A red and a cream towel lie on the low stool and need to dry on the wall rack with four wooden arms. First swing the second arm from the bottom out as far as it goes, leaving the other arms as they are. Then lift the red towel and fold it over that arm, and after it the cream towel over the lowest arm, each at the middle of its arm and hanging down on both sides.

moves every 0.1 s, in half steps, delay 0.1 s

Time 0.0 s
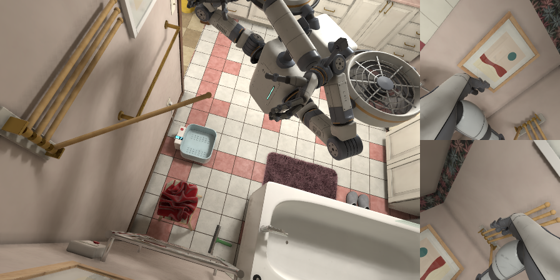C566 R507630422477507403407468519096t515488623i521606624m504606625r487607622l472604602e508685495 L549629343400507498498502600096t515512623i521394624m504394625r487393622l472396602e620668322

hold
R491508505 L500504497497502497500
R476518514502502496500 L502510493492502491500
R456534525502502493500 L506518488488504482500
R438546535502504490500 L508524481483506475500
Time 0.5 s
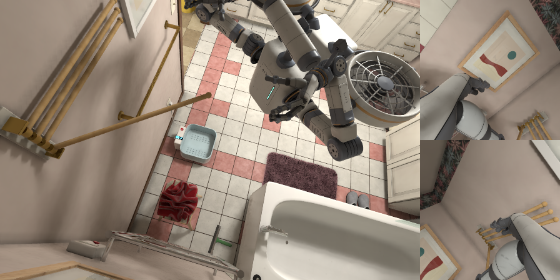C566 R504633423477509403407470520096t515488623i521606624m504606625r487607622l472604602e509688497 L550631342401512499500506600096t515512623i521394624m504394625r487393622l472396602e621669321

R429554539504504489500 L508526481480508472500
R426554542503504487500 L509528480479508471500
R427554541504504489500 L508528478479508471500
R432552537504504489500e623468573 L506528479480508472500
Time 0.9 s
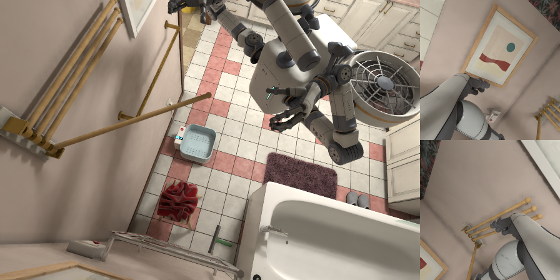C566 R488644432475513404405478521096t515488623i521606624m504606625r487607622l472604602e522698513 L552638338406533501508520598096t515512623i521394624m504394625r487393622l472396602e624673320

R432550537502506490500 L508528481480508472500
R426554542501506489500 L506530479479508471500
R423556544503506487500 L505530478479506471500
R424556543504506489500 L505528481479506471500
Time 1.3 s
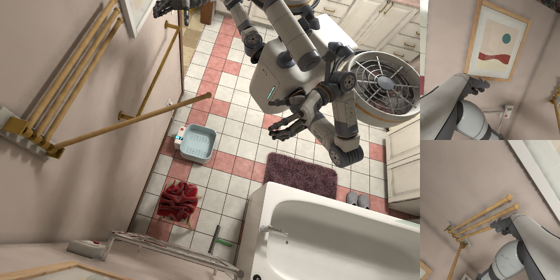C566 R473656440474517405404485524096t515488623i521606624m504606625r487607622l472604602e542693523 L554644333415552500519531593096t515512623i521394624m504394625r487393622l472396602e627677319

R426558542504504489500 L506528479479508471500
R425556540503504487500 L506530479479508471500
R426554539503506487500 L505530481479508471500
R425558540503506487500 L505530481479508471500
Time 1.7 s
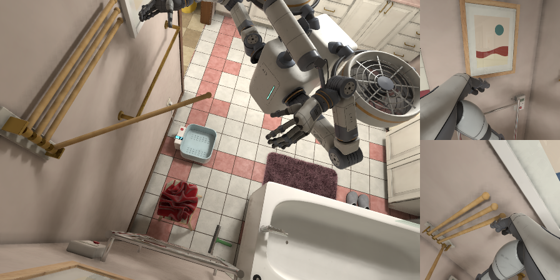C566 R456668449473521406404493526096t515488623i521606624m504606625r487607622l472604602e542693524 L555652329428569495532540586096t515512623i521394624m504394625r487393622l472396602e628679318

R435552537504504489500 L505528483481506474500
R449538529504504492500 L504522486486504480500
R470522517 L504512492493504488500
R488510507500502497500 L502504496496502495500
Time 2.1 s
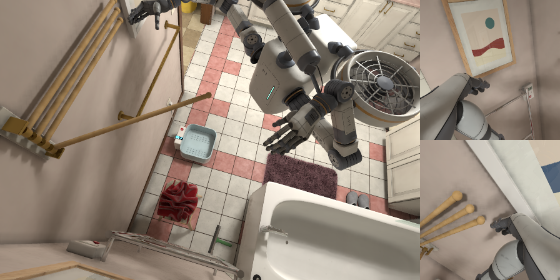C566 R443678456472526408404499529096t515488623i521606624m504606625r487607622l472604602e536695522 L557657325441580489543543579096t515512623i521394624m504394625r487393622l472396602e628681318

R498502501
R500498500500500500500
R500500500
hold
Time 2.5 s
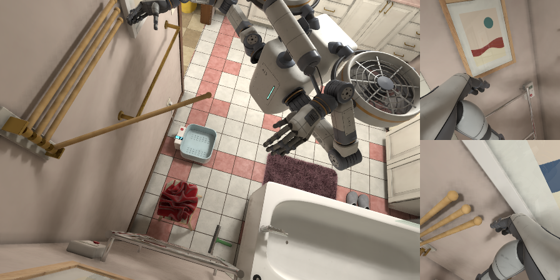C566 R443679456472526408404499529096t515488623i521606624m504606625r487607622l472604602e536696521 L557658325442580489544543579096t515512623i521394624m504394625r487393622l472396602e628681318

hold
R482500481 L501510494495502494500
R464502465 L500520490492504486500
R456504455500502500500 L499534483486506480500
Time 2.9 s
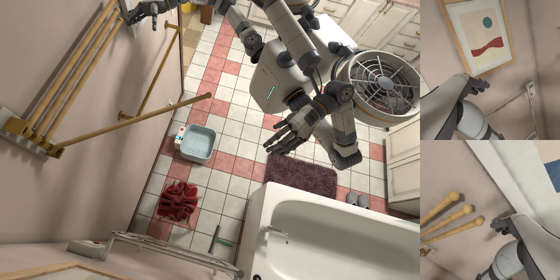C566 R440679454472526408404499529096t515488623i521606624m504606625r487607622l472604602e534696520 L557659324444582487546544577096t515512623i521394624m504394625r487393622l472396602e628681318

R458500457 L500542477483508475500
R471488467500502500500 L502546478480510475500
R483478475 L501548479480510475500
R491472482 L499554480480510475500
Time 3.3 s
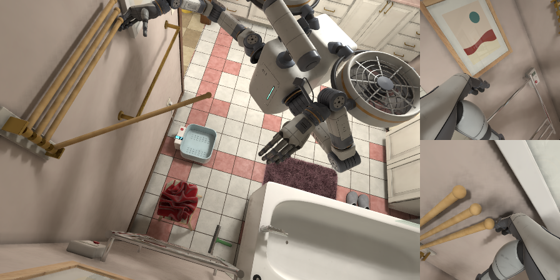C566 R433677446471526408405499530096t515488623i521606624m504606625r487607622l472604602e522702513 L558668319458588479559544568096t515512623i521394624m504394625r487393622l472396602e630685317

R498470481 L496558480482512478500
R515478480 L495566478485514481500
R533488481i502496502 L495572478487516484500
R551498480504496502500 L494578479490518488500
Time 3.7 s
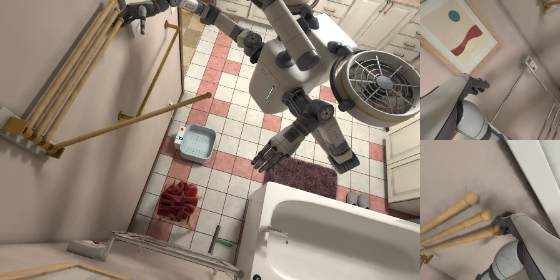C566 R433673443470526408405499531096t515488623i521610623m504606625r487607622l472604602e517702509 L557682315471591471572541556096t515512623i521394624m504394625r487393622l472396602e634691317

R562502478509494505500i500494502 L491584482491520489500
R574510477518490509500i498493503 L485592484492524493500
R584512473527484514500i497492503 L482596484495524497500
R589512470533482515500 L483600483495524497500e541544529
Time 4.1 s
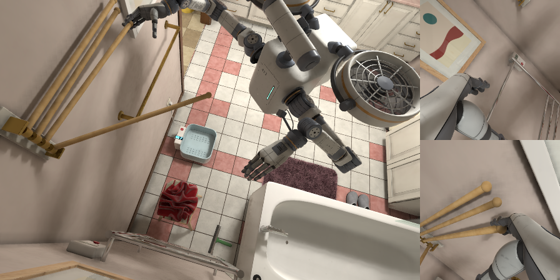C566 R446673439472532409404490526096t515488623i524610623m504607625r487607622l472604602e523701514 L554701311472591469582539541096t515512623i521394624m504394625r487393622l472396602e643701321

R588512465533480515500i496492503 L485600484495524497500e533540525
R584512463533480515500i496491503 L482598484496526498500
R581512460533480515500 L481598482496526498500
R581512458533480515500i497489503 L482600481495524497500
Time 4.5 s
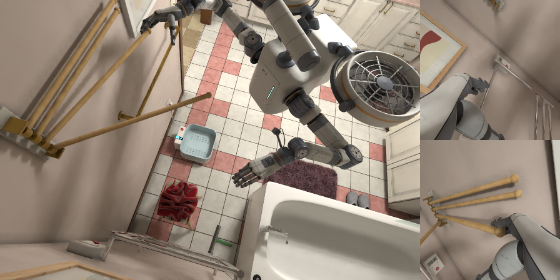C566 R463675434478549416404473510096t515488623i521609623m504607625r487607622l472604602e529698518 L550723307469591471590538523096t515512623i521394624m504394625r487393622l472396602e651708326

R580512453533480515500i498488504 L482600481495524497500
R575512450533480515500 L481600482495524497500
R572512449533480515500i499486504e456506468 L482598484495524497500
R571512445534480514500i499486504e444500453 L482600484495524497500
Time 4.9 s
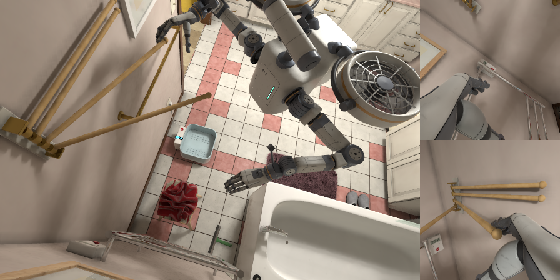C566 R479676426479564426409460491096t515488623i520609623m504607625r487607622l472604602e526699516 L546745304467591473594535505096t515512623i521394624m504394625r487393622l472396602e651707327

R568512440534480514500 L481594482496524498500
R565512437534480514500i500485505 L486578486496520498500
R563512434536480512500 L490556488496514498500
R557512434536480512500i501485505 L494528492
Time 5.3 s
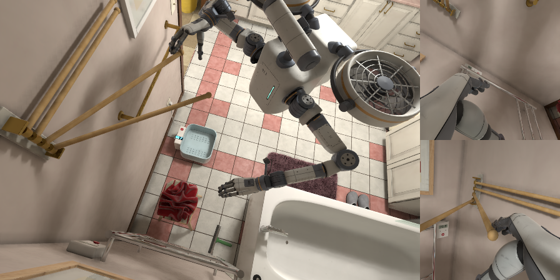C566 R492676415478576439417453471096t515488623i519608623m504607625r487607622l472604602e513698504 L543764301466591476594532488096t515512623i521394624m504394625r487393622l472396602e644704321

R554512430537478514500i502485505
R552512427537478514500
R548510425537480514500
R545510422538480513500i503487504
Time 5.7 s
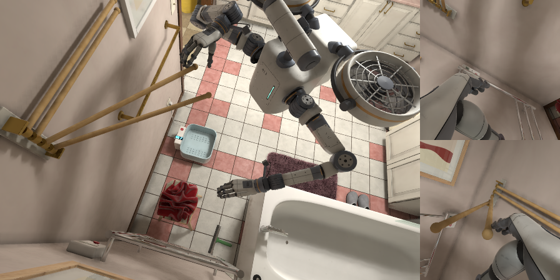C566 R502676403473585455428451451096t515488623i519605624m504607625r487607622l472604602e503689485 L542766301465591476594532487096t515512623i521394624m504394625r487393622l472396602e641704320

R542510418536480512500
R541512408525480508500
R542514396513480503500i504490503e503474415
R539518389506480498500e508484417
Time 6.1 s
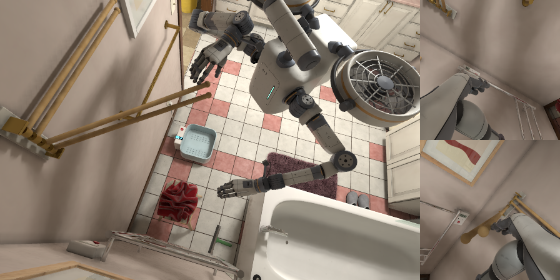C566 R511675386469589466439454435096t515488623i519602625m504607625r487607622l472604602e501678465 L542766301465591475594532487096t515512623i521394624m504394625r487393622l472396602e641704320

R534518386503482497500i504493502e510492417
R527518383504482499500i504493502
R521518383503482500500i504494502
R516518382503482500500i504496501
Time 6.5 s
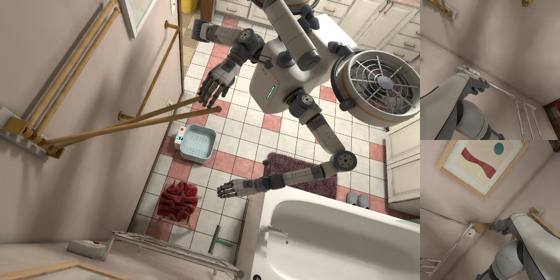C566 R518675363472588462447453430096t515488623i521601626m504607625r487607622l472604602e504675447 L542766301465591475594532487096t515512623i521394624m504394625r487393622l472396602e642704320

R510518382504482499500i504497501
R504516381503482497500i503498501
R501518386502484499500i503499500
R499518403503486500500i502500500e528502449
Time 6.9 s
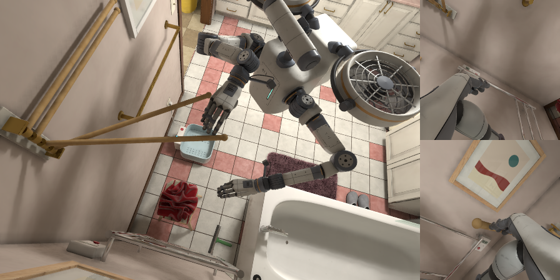C566 R520675339476587458456451425096t515488623i522602625m504607625r487607622l472604602e509676432 L542766301465591475594532487096t515512623i521394624m504394625r487393622l472396602e642704320

R495516427503488500500e524496466
R497514458i502497501e513496482
R499512483
Ri501497501
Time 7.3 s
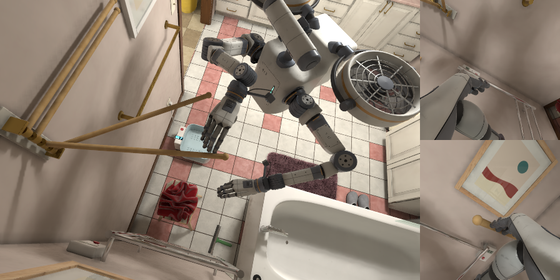C566 R520676327477587456460451423096t515488623i522605624m504607625r487607622l472604602e513675424 L542766301465591475594532487096t515512623i521394624m504394625r487393622l472396602e641704320

hold
hold
hold
L499502496
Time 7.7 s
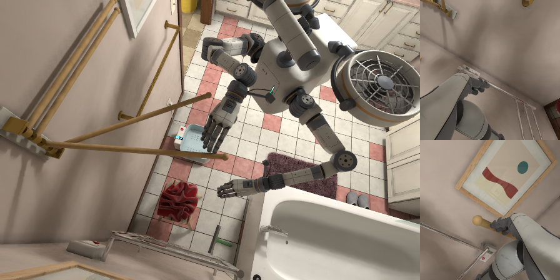C566 R520676327477587456460450423096t515488623i522605624m504607625r487607622l472604602e514675424 L542766301465591476594532487096t515512623i521394624m504394625r487393622l472396602e641704320

Ri501498501
L499502496
hold
hold
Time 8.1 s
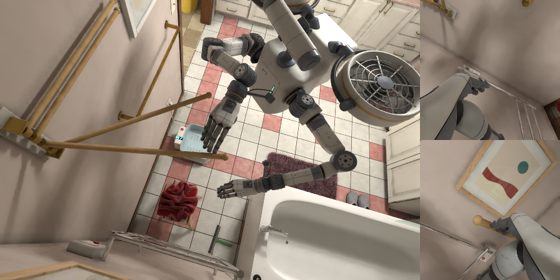C566 R520676327478587456461450423096t515488623i521605624m504607625r487607622l472604602e513675424 L542766300465591476594532487096t515512623i521394624m504394625r487393622l472396602e641704320

hold
R499512493i501499500
R498514488
R497514484e506496495
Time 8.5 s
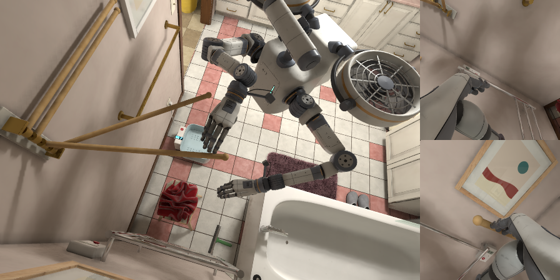C566 R520676327478587456461450423096t515488623i521604625m504607625r487607622l472604602e514675424 L542766301465591476594532487096t515512623i521394624m504394625r487393622l472396602e641704320

R498516481506496498500e508494494
R498518481i502501500e508496494
R496520483507498497500e507498492
R496518483507498497500i502500500e507498492
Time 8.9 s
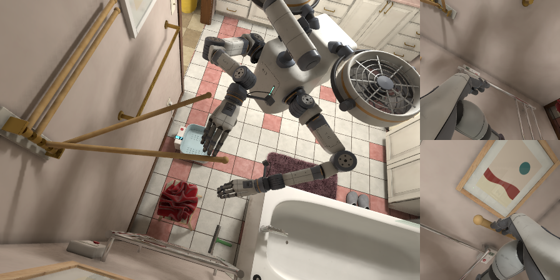C566 R520676324478587456461450422096t515488623i521607624m504607625r487607622l472604602e515674423 L542766301465591475594532487096t515512623i521394624m504394625r487393622l472396602e641704320

R496518483e507498492
R496516483506496498500i501496501e508498494
R496516483e509496492
R498516481i502496502e509496492
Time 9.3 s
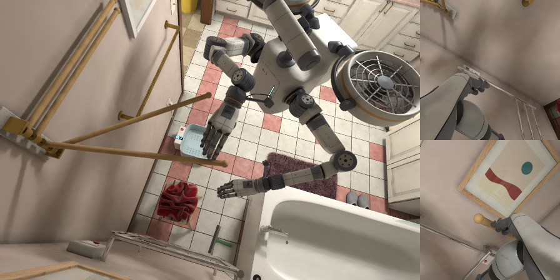C566 R519677322479587456462451421096t515488623i521607624m504607625r487607622l472604602e516673422 L542766301465591476594532487096t515512623i521394624m504394625r487393622l472396602e641704320

R499502496500500500500
L499504496
hold
hold
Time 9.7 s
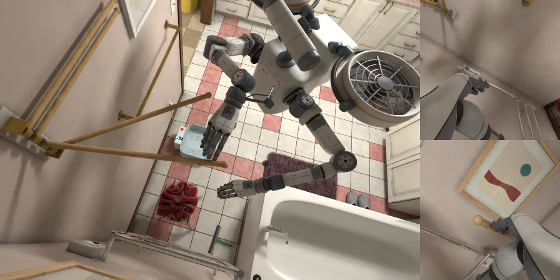C566 R519676321479586454463449422096t515488623i522604625m504607625r487607622l472604602e516672423 L542766300465591476594532487096t515512623i521394624m504394625r487393622l472396602e641704320

Ri500499500
hold
R499506498t500503501i499495501m500496500r500497500l500498501 Lt500497501i500503501m500504500r500504500l500502501
R506510511t500511501i499483501m500488500r500488500l500491505 Lt500489501i500512501m500512500r500512500l500509505
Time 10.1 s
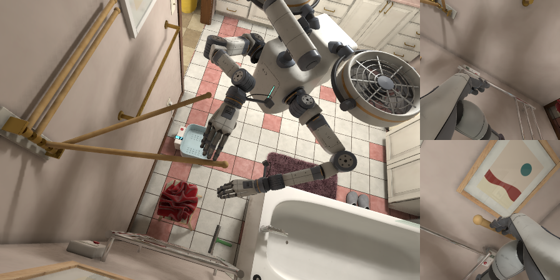C566 R519676322479586455463450422096t515488623i522605624m504606625r487607622l472604602e516672423 L542766300465591476594532487096t515512623i521394624m504394625r487393622l472396602e641704320

R514516524t500511501m500488500r500488500l500492504e489492524 Lt500488501m500512500r500512500
R525524544t500512500i499487500m500488500r500489500l501493503e480490539 Lt500488500i500511500m500512500r500512500l501507503
R535528562t500511500i500495500m500488500r500488500l501489503e474494547 Lt500489500i500511500m500512500r500512500l501511503
R533544566501498502500t500511500i500494500m500489500r500489500l500494502 Lt500495500i500501500m500503500r500506500
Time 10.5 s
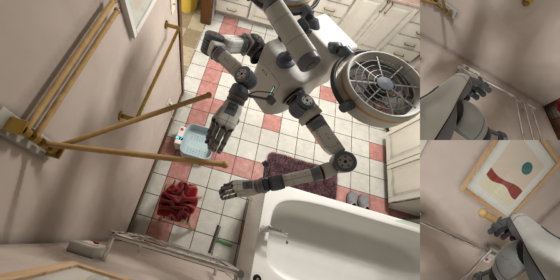C566 R523680329479587455463450422073t515502624i521588625m504592625r488592622l473592608e514671427 L542766300465591476594532487074t515498624i521409626m504409625r488408622l473407608e641704320

R522562556500494503500t500506500i500495500m500495500r500495500l499496500 Lt500485500i500507500m500504500r500506500l499504500
R511582545499490506500t500501500i500499500m500499500r500497500l499500499 Lt500496500i500504500m500505500r500504500l499499499
R501596540499488508500t500507500i500496500m500498500l499501499 Lt500498500i500504500m500505500l499497498
R499602540498486510500t500502500i500499500m500498500l499504498 Lt500495500i500503500m500502500l499498498
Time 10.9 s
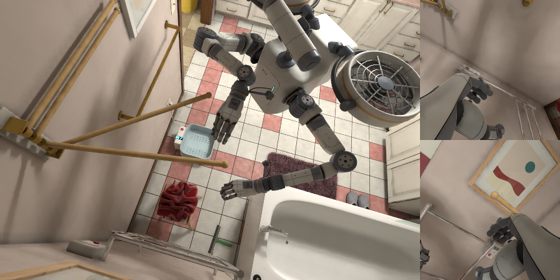C566 R527694340478585453469448420060t515509624i521583625m504584625r488584622l473582611e506676437 L542766300465591476594532487056t515487625i521416626m504416625r488417622l473417611e641704320

R496600539498486510500t500507500i500495500m500497500l499503498 Lt501480497i500509499m500504499
R488592543499488508500t500498500i500501500m500499500l499503498 Lt500501500i500501500m500501500l500502499
R481580546501490507500m500501500l499502498 L500500500l500499499
R470566552503492507500m500501500l499503498 L493498511499506498500l500499500
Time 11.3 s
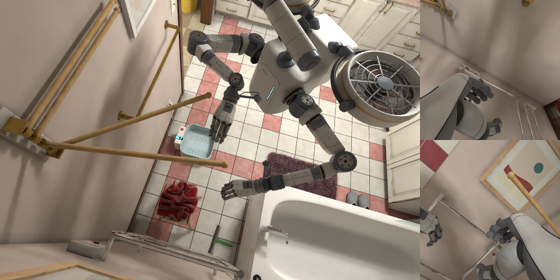C566 R526715349477583449480445419053t515513625i521581625m504581625r488583622l473582611e499690447 L542766300465591476594532487046t515480624i521420625m504419625r488417622l473417609e641704320

R461556560505494506500l500498499 L484496525496512498500t500505500
R449540567507496505500l500502499 L471494541493522498500
R440528572508496504500 L463492556492528496500
R432520575510498502500e519488603 L458490562492532496500
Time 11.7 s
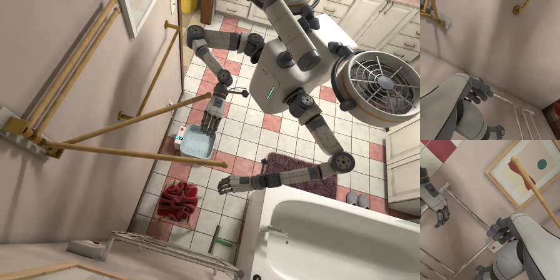C566 R516725363476584451486447417056t515511624i521582625m504582625r488583622l473584609e497699464 L538765307464590477592530475055t515488624i521418626m504418625r488417622l473415609e639703319

R428514576510500502500 L456490564492532496500
R428510576510500502500 L458488562492532496500
R428510576510500502500 L459490564492532496500
R426512577510500502500 L459490564491534495500
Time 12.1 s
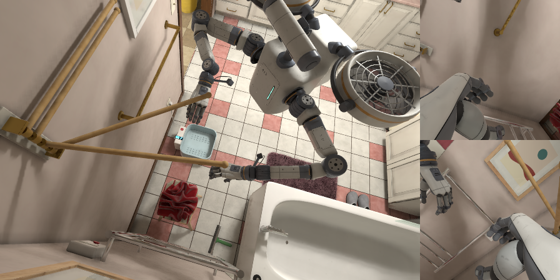C566 R501729379475586456488452413056t515511625i521582625m504582625r488583622l473585609e502697486 L528763320462590480584525451056t515488624i521418626m504418625r488417622l473415609e630702315

R428512576510500502500 L458490562491534495500
R439510565508500501500 L455490562492532496500
R458506547506500501500 L458490562492532496500
R476504527504500502500e513502516 L458490562492532496500e431484497
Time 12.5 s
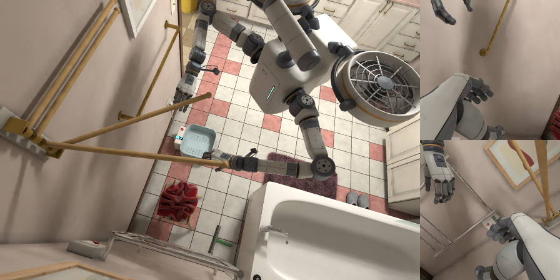C566 R487731394474588462488457410056t515511625i521582625m504582625r488583622l473585609e510695501 L518761334460590483570518431056t515489624i521418626m504418625r488417622l473415609e617701312

Re504494505 L459490561492532496500e430482502
L465490549493526498500
L473494537496520498500
L485496523497512500500
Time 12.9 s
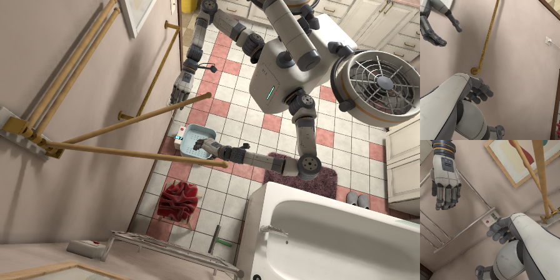C566 R485731396473589463488458410056t515511625i521582625m504582625r488583622l473585609e512695503 L511759345460591486555512418056t515489624i521418626m504418625r488417622l473415609e603698312

hold
R500500500 L501500502500500500500
hold
hold
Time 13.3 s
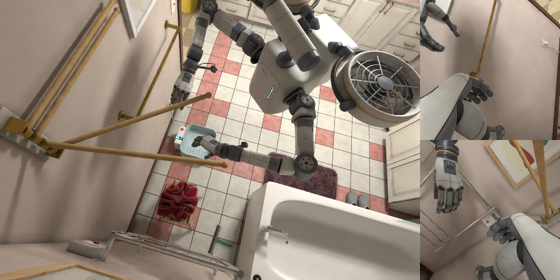C566 R485731396473589463488459410056t515511625i521582625m504582625r488583622l473585609e512695503 L509758348460591487551511415056t515489624i521418626m504418625r488417622l473415609e599699313

R500502500 L499502498
R500508500e500508500 L499508498e500506500
R500516500e500516500 L500514500e500514500
R500522500e500522500 L501522502e500522500
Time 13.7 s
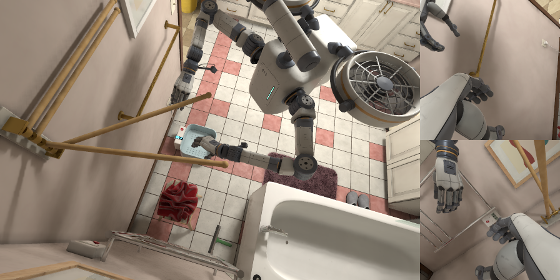C566 R485733396473589463488459410056t515511625i521582625m504582625r488583622l473585609e512695503 L509760348460591487551511415056t515489624i521418626m504418625r488417622l473415609e599699313

R500526500e500526500 L500526500e500528500
R500532500e500532500 L500534500e500532500
R500540500e500536500 L500540500e500536500
R500546500e500540500 L500544500e500540500
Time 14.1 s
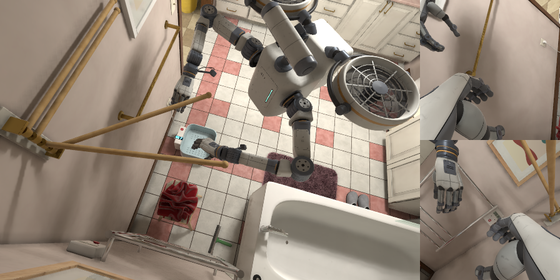C566 R485739396473589463488459410056t515511625i521582625m504582625r488583622l473585609e512701503 L509766348460591487551511415056t515489624i521418626m504418625r488417622l473415609e599705313

R500548500e500544500 L500548500e500544500
R500546500e500546500 L500548500e500546500
R500544500e500546500 L500544500e500546500
R500544500e500544500 L500542500e500544500
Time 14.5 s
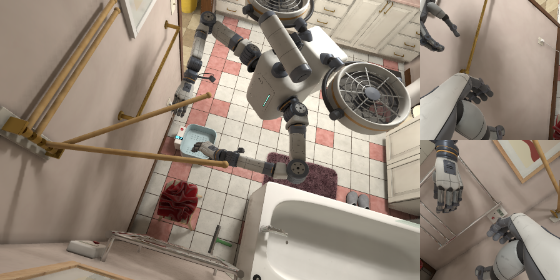C566 R485749396473589463488459410056t515511625i521582625m504582625r488583622l473585609e512711503 L509777348460591487551511415056t515489624i521418626m504418625r488417622l473415609e599714313

R500546500e500544500 L500546500e500546500
R500546500e500544500 L500546500e500546500
R500544500e500546500 L500544500e500544500
R500544500e500546500 L500544500e500544500
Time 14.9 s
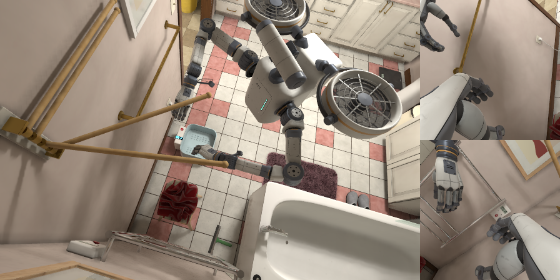C566 R485760396473589463488459410056t515511625i521582625m504582625r488583622l473585609e512720503 L509787348460591487551511415056t515489624i521418626m504418625r488417622l473415609e599724313

R500544500e500546500 L500544500e500546500
R500544500e500544500 L500544500e500546500
R500544500e500544500 L500544500e500544500
R500546500e500544500 L500546500e500544500
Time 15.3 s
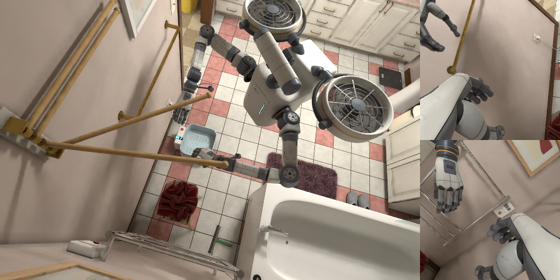C566 R485769396473589463488459410056t515511625i521582625m504582625r488583622l473585609e512730503 L509796348460591487551511415056t515489624i521418626m504418625r488417622l473415609e599734313

R500544500e500544500 L500544500e500544500
R500542500e500544500 L500544500e500544500
R500542500e500544500 L500542500e500544500
R500544500e500544500 L500544500e500544500
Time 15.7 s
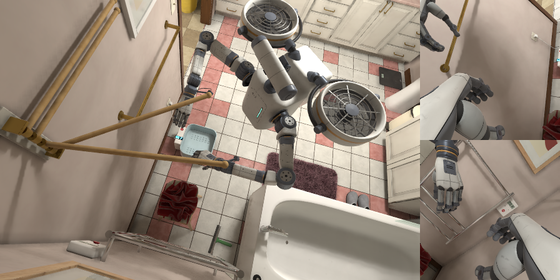C566 R485779396473589463488459410056t515511625i521582625m504582625r488583622l473585609e512740503 L509806348460591487551511415056t515489624i521418626m504418625r488417622l473415609e599744313

R500546500e500546500 L500546500e500544500
R500544500e500544500 L500544500e500544500
R500544500e500544500 L500542500e500544500
R500544500e500544500 L500544500e500544500
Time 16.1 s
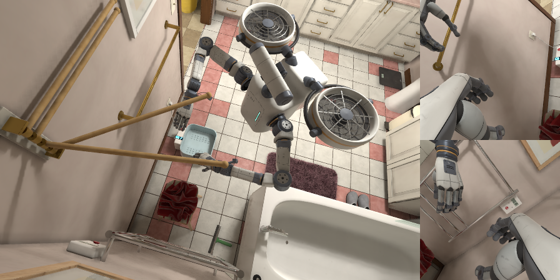C566 R485788396473589463488459410056t515511625i521582625m504582625r488583622l473585609e512750503 L509815348460591487551511415056t515489624i521418626m504418625r488417622l473415609e599753313

R500542500e500544500 L500544500e500544500
R500542500e500542500 L500542500e500542500
R500544500e500542500 L500544500e500542500
R500544500e500542500 L500544500e500542500
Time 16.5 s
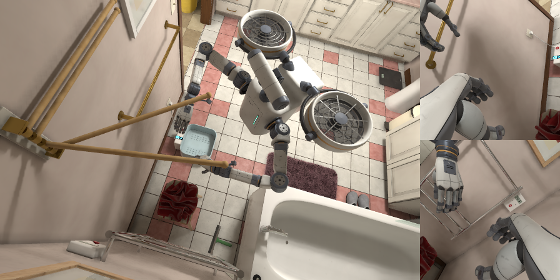C566 R485798396473589463488459410056t515511625i521582625m504582625r488583622l473585609e512759503 L509825348460591487551511415056t515489624i521418626m504418625r488417622l473415609e599763313

R500544500e500544500 L500544500e500544500
R500542500e500544500 L500540500e502544499
R500540500e500540500 L500538500e502540499
R500536500e500538500 L500538500e500538500
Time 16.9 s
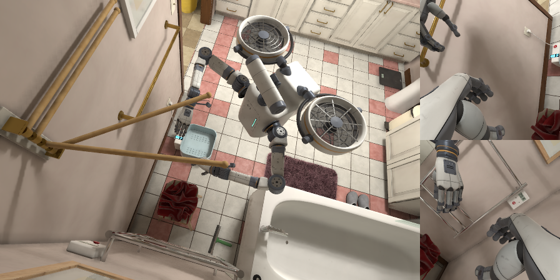C566 R485807396473589463488459410056t515511625i521582625m504582625r488583622l473585609e512769503 L509834348460591487551511415056t515489624i521418626m504418625r488417622l473415609e599772313

R500538500e500538500 L500540500e500538500
R500538500e500538500 L500538500e500538500
R500540500e500538500 L500538500e500538500
R500538500e500538500 L500536500e500538500
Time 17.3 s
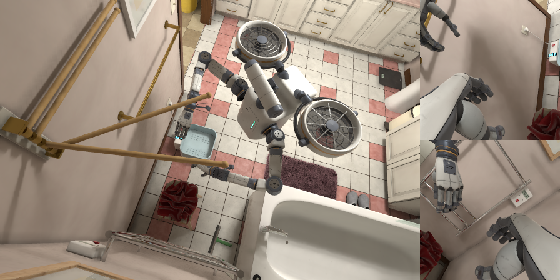C566 R485816396473589463488459410056t515511625i521582625m504582625r488583622l473585609e512777503 L509843348460591487551511415056t515489624i521418626m504418625r488417622l473415609e599781313

R500536500e500538500 L500538500e500538500
R500536500e500538500 L500538500e500538500
R500538500e500538500 L500538500e500538500
R500536500e500538500 L500536500e500536500
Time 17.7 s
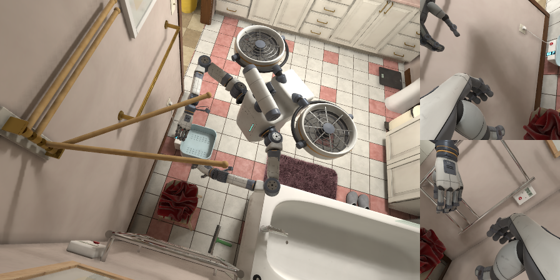C566 R485824396473589463488459410056t515511625i521582625m504582625r488583622l473585609e512785503 L509851348460591487551511415056t515489624i521418626m504418625r488417622l473415609e599789313

R500530500e500534500 L500530500e503534500
R500524500e500532500 L500524500e503530500
R500518500e500522500 L500518500e503520500
R500512500e500512500 L500512500e503512500
